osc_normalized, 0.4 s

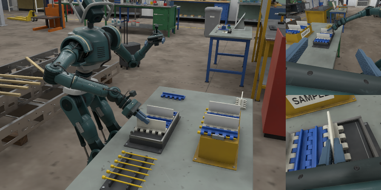R 569 -435 87, 84 1 -54, 1 -100 0, 6. L 374 248 319, 18 -98 -11, -96 -16 -22, 110. Base. Camera 953 -1581 709, -31 87 -37, 94 34 2

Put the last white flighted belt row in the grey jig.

[0.001, -0.003, 0.009, -0.005, 0.001, 0.002, 0.70, 0.000, 0.000, 0.000, 0.000, 0.000, 0.000, -1.00, 0.000, 0.000, 0.000]
